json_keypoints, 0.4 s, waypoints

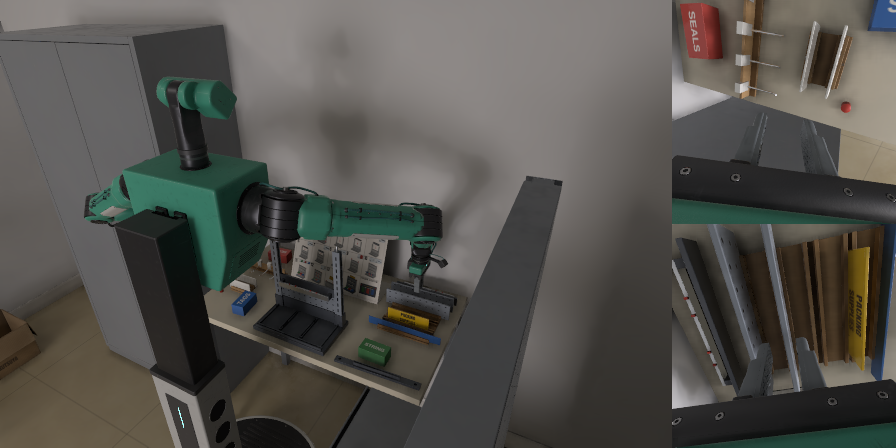R 632 -429 120, 0 1 -100, -100 0 0, 26. L 447 349 185, 35 -1 -94, -94 2 -35, 36. Base. Camera -706 -856 1149, 76 44 -48, 49 -87 -4
{"right": {"points": [631.8, -429.7, 239.9, 654.9, -428.8, 119.9, 608.9, -428.9, 119.8]}, "left": {"points": [404.9, 349.5, 297.8, 420.8, 349.3, 175.7, 473.2, 348.2, 195.3]}, "base": [0.0, 0.0, 0.000]}

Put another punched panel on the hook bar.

{"right": {"points": [630.3, -428.8, 196.8, 653.2, -428.1, 76.8, 607.3, -428.3, 76.8]}, "left": {"points": [404.9, 349.5, 297.8, 420.9, 349.2, 175.6, 473.3, 348.2, 195.3]}}
